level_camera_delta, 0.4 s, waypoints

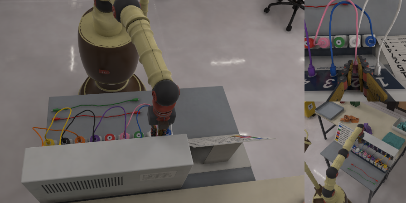R 98 966 509, 0 100 0, 99 0 15, 12. Base. Camera 1904, 7 82 57, 100 -8 0

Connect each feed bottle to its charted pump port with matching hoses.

R500497494503499500488 B501499500
